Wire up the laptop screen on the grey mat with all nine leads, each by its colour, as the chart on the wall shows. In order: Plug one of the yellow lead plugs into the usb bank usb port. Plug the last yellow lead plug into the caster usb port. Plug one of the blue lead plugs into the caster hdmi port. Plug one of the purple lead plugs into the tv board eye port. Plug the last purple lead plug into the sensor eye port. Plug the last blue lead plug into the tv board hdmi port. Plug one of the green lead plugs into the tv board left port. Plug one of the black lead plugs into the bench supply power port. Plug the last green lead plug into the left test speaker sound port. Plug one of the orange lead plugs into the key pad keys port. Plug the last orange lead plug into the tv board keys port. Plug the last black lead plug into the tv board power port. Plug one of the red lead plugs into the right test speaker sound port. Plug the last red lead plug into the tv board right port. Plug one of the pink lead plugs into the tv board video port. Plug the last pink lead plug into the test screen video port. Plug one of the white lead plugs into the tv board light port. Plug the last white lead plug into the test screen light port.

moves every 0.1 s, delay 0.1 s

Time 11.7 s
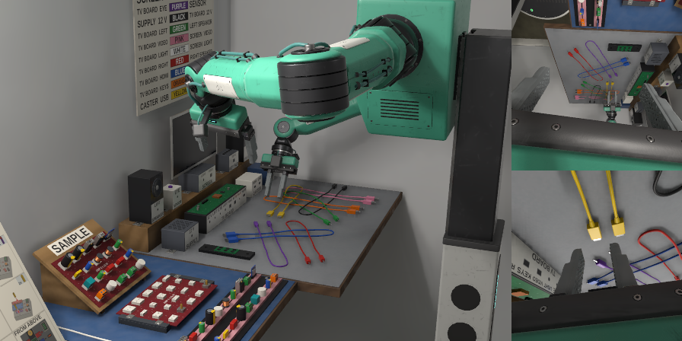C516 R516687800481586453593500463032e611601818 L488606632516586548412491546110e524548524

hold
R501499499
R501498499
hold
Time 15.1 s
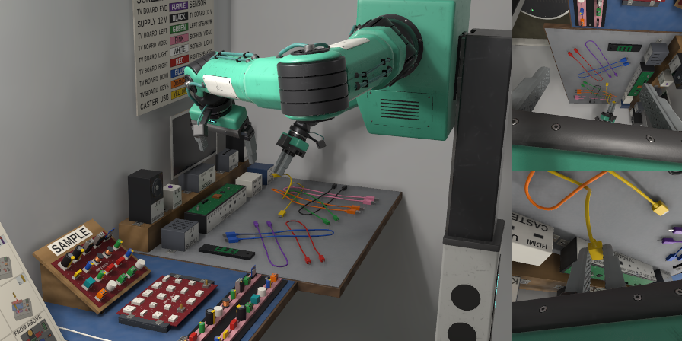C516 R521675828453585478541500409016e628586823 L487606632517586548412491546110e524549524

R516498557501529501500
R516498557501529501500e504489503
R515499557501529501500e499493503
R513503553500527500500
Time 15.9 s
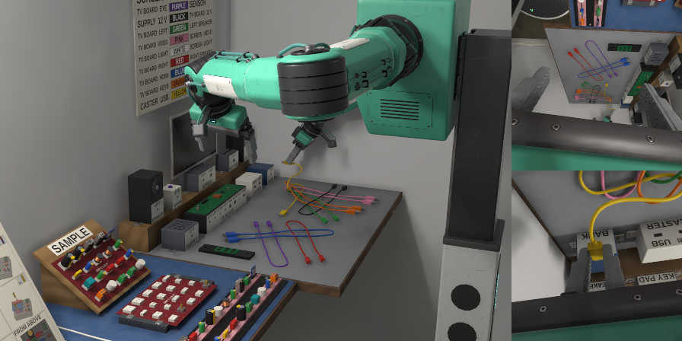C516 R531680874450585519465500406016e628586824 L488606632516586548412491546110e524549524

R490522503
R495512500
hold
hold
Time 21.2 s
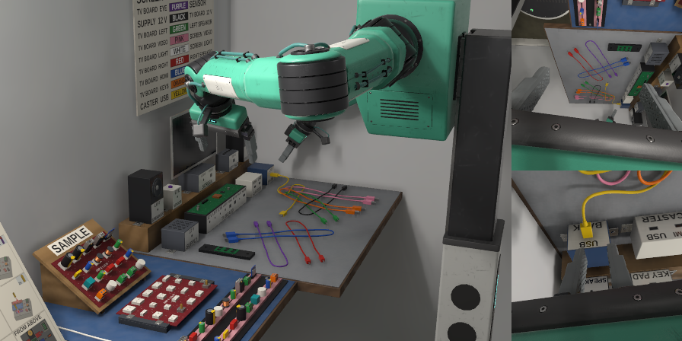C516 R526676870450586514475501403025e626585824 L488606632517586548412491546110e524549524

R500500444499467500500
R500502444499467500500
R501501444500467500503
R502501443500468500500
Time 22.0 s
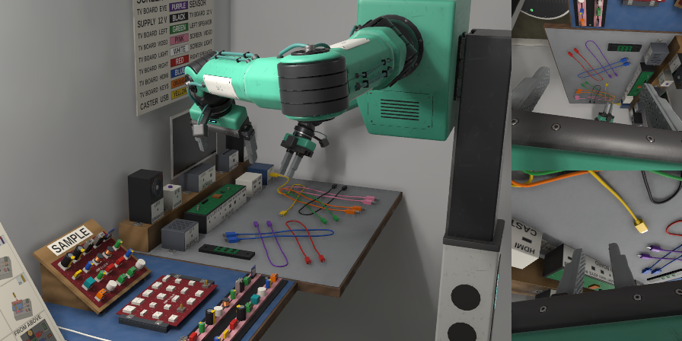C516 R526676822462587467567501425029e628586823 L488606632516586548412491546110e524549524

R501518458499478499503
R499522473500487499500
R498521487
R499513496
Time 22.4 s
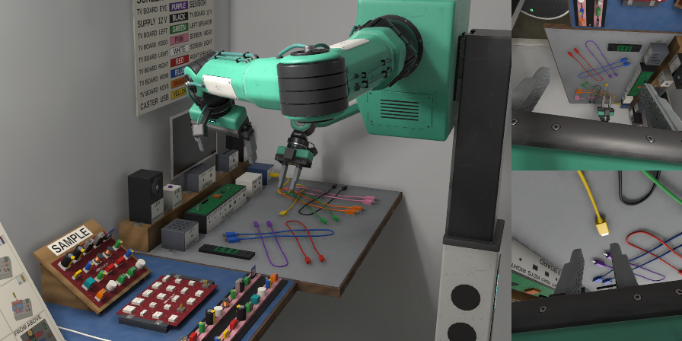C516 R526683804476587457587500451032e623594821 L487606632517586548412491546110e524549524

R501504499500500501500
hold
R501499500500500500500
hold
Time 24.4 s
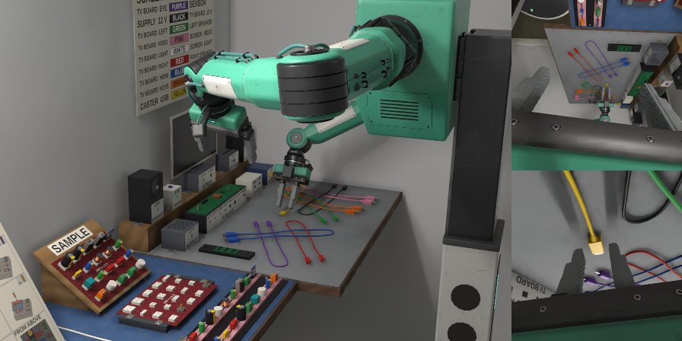C516 R525695798479587454591500458029e618603816 L487606632517586548412491546110e524549524

hold
hold
R500500499
R500501497
hold
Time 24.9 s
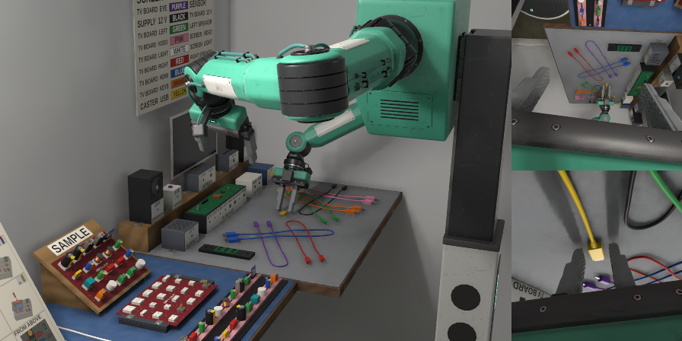C516 R525697798479587454591500458029e618604816 L487606632517586548412491546110e524549524

R501499499500500500470
hold
hold
hold
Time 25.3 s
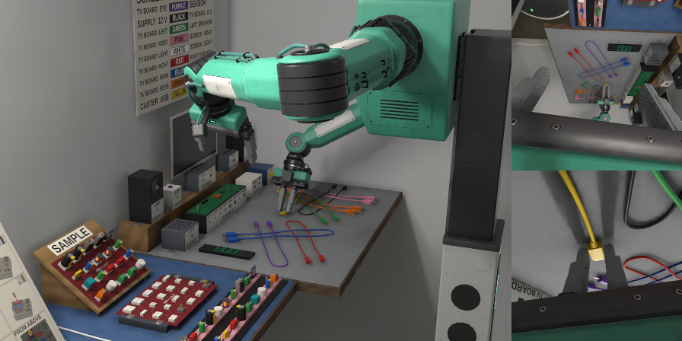C516 R525698797479587454591500458016e617604816 L487606632517586548412491546110e524549524

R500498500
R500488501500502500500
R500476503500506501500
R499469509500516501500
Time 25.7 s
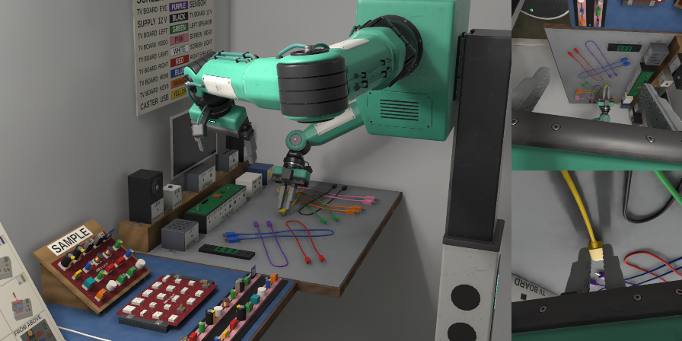C516 R524694797478587455590500456016e618603816 L487606632517586548412491546110e524549524

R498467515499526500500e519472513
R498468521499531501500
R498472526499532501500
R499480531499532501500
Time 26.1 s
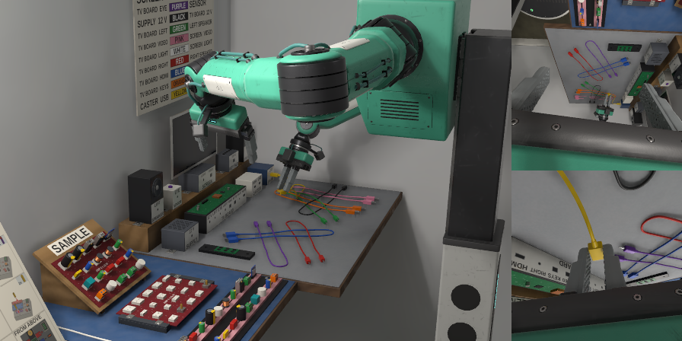C516 R523681805461586467566500424017e626591821 L488606632517586548412491546110e524549524

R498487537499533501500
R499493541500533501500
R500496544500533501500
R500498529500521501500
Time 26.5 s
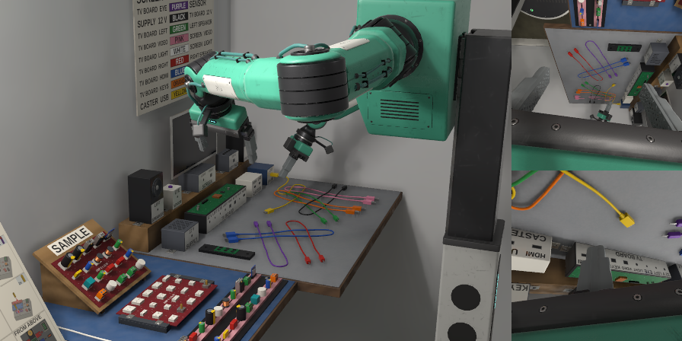C516 R523676822449585489522500402000e632584823 L487606632517586548412491546110e524549524

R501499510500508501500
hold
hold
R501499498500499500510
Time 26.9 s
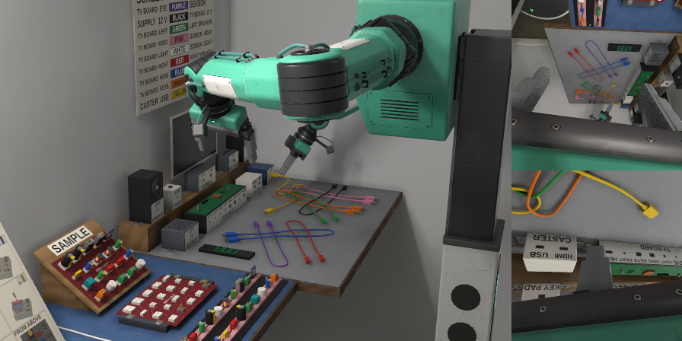C516 R523676827447585496508500400000e633583823 L487606632517586548412491546110e524549524

R500499491500493500509
R498499482500485499512
R497500472500477498500
R497502465501471498512
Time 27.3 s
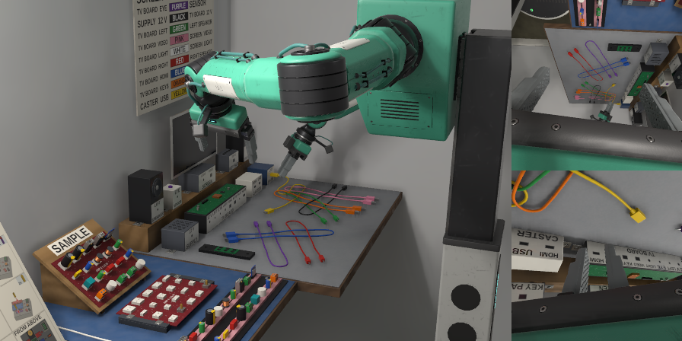C516 R522676822450585488524500403020e632583824 L488606632516586548412491546110e524549524

R495508463501470499500
R494516466500474499500
R494522476500484499500
R496523489500494500500
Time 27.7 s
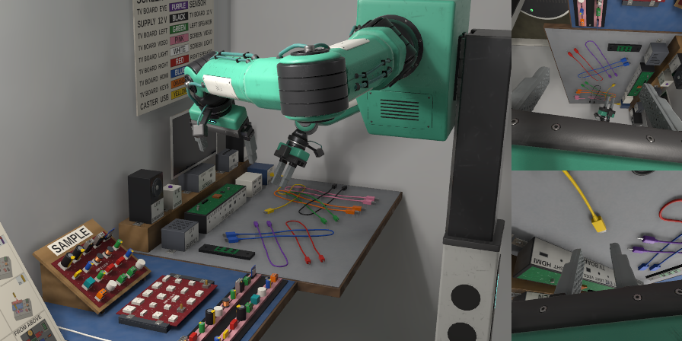C516 R519681807460586470560500420032e626591822 L487606632517586548412491546110e524549524

R498514496
hold
hold
hold
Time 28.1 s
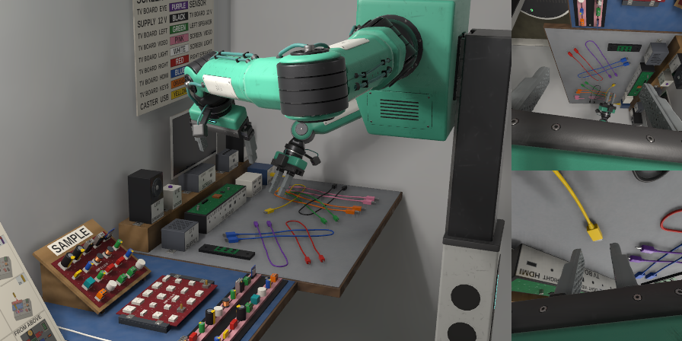C516 R518686806461586469562500422032e623596820 L488606632516586548412491546110e524549524

R498506498501497500500
R494514496501493500497
R493518494500492500500
R494519495500494500500
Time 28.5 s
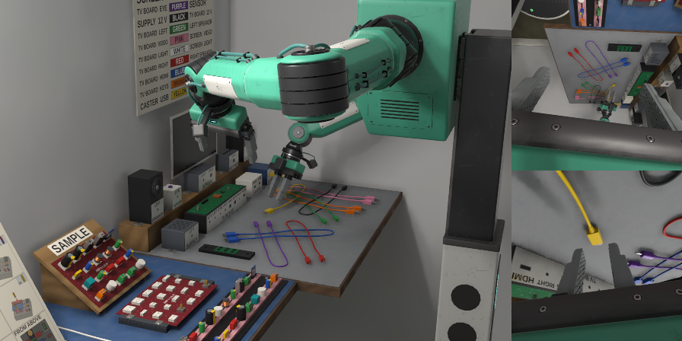C516 R516690804463587467567500426029e621599818 L488606632517586548412491546110e524549524

R497517496
R499513498501499500500
R500506499
R500501500
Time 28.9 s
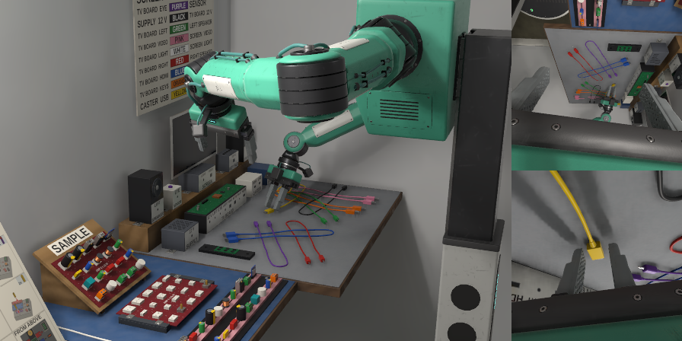C516 R515697803465587465571500429029e616605815 L487606632517586548412491546110e524549524

hold
hold
R499500498
R498500496
hold
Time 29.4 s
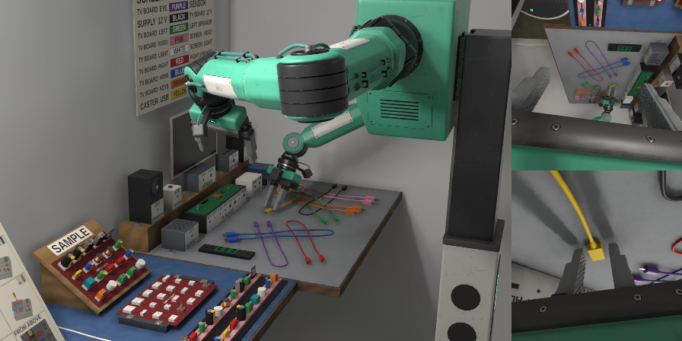C516 R514698803465587465570500429029e616605815 L487606632517586548412491546110e524549524

R500499499500500500471
hold
hold
hold
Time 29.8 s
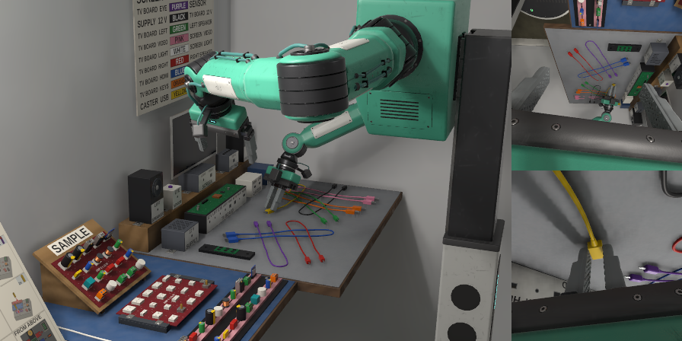C516 R514698802465587465570500429015e615606815 L487606632517586548412491546110e524549524

R501498500
R501489501500501500500
R501477503500504500500
R502467510499514501500
R503461517499524501500
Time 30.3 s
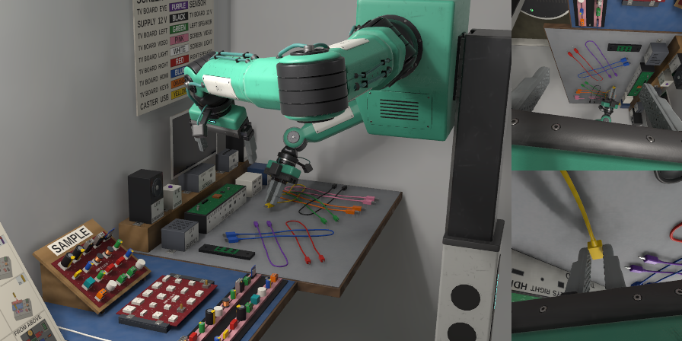C516 R514691803463587468566500425015e617603816 L487606632517586548412491546110e524549524

R504463524499529501500
R505469530499531501500
R508480539500532501500
R510490546500532501500
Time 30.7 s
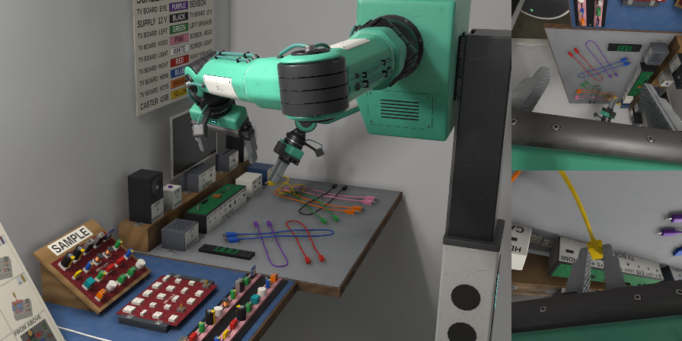C516 R516677815451586486527500404015e627591821 L488606632517586548412491546110e524549524

R511496550500531502500
R512499552500531502500
R509507548500528501500e500507497
R503515542500524500500e493517494
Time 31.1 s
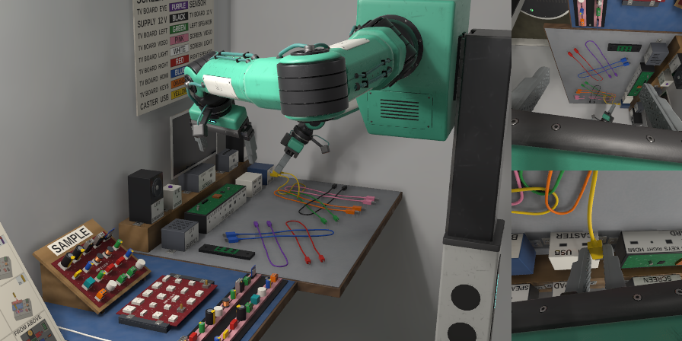C516 R521676837448585510481500402015e632587822 L488606632517586548412491546110e524549524

R495524527501515500500e486526491
R489530514501506500500
R488528506
R490521503
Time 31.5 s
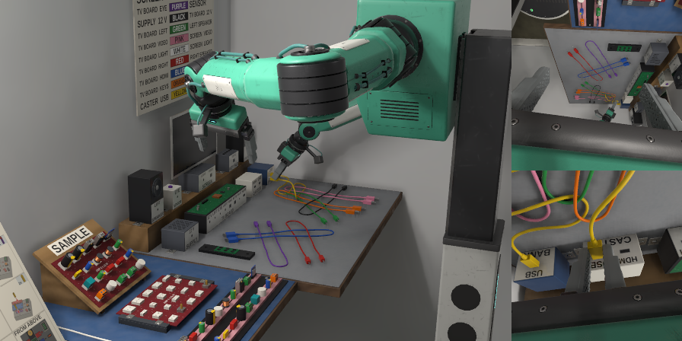C516 R518687848451585519463500407015e627596819 L487606632517586548412491546110e524549524

R495511501
hold
hold
hold
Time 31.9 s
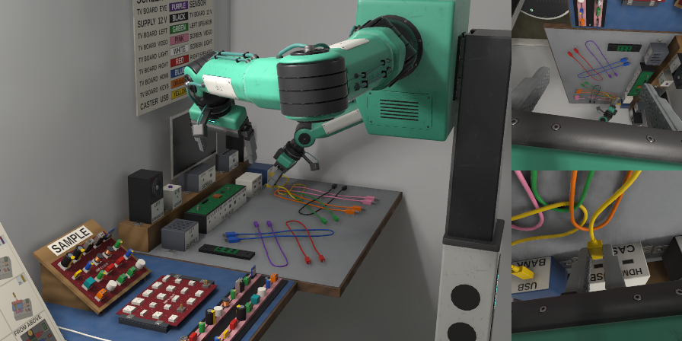C516 R516691849451585520463500407015e623601817 L487606632517586548412491546110e524549524

R500499500
R498499501
R497499502
R497498503
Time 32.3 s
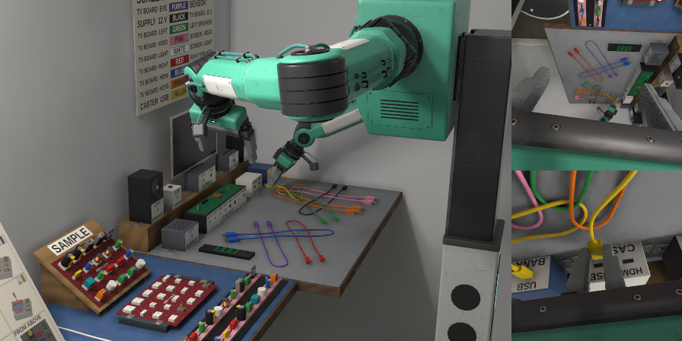C516 R515691849451585520463500407015e622601817 L487606632517586548412491546110e524549524

R496498503500501500500
R496498502
R496499502
R496499502
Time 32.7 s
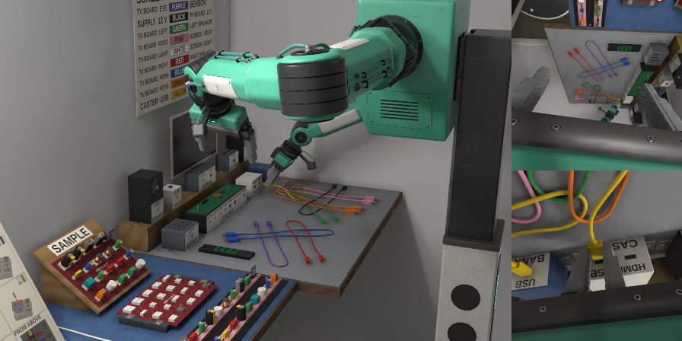C516 R513691851451585520463500407015e620602817 L487606632517586548412491546110e524549524

R496499502
R496499502
R496499502
R496498502
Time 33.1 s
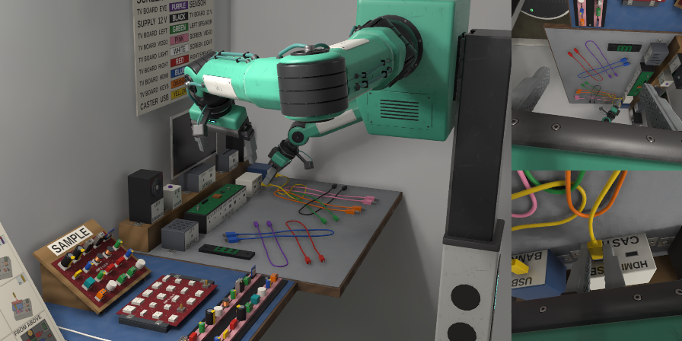C516 R511691852451585520463500407015e618603816 L487606632517586548412491546110e524549524

R494499502
R493499503
R491499503
R489499504501500503500
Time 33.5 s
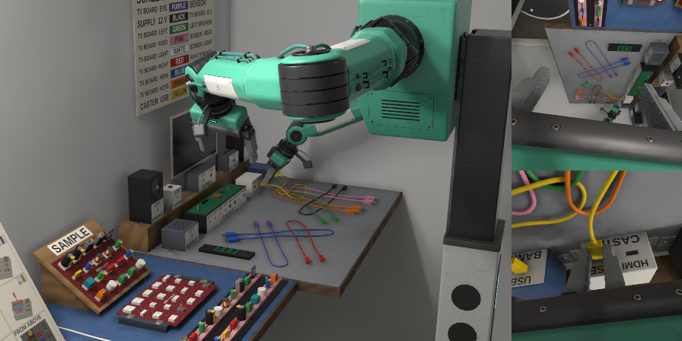C516 R510691852453586519463500407015e617603816 L488606632516586548412491546110e524549524

R488499505
R487499505
R487499505
R487499505502500504500
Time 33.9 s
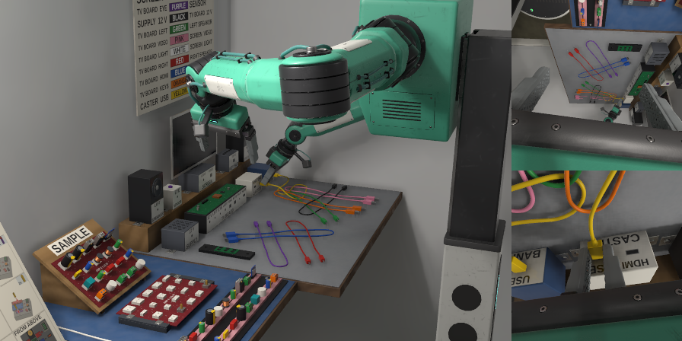C516 R510691852453586519463500407015e615604816 L488606632516586549412491546110e523549524

hold
hold
R495499502501500502500
R500499500500500501510
R501499499500500500507
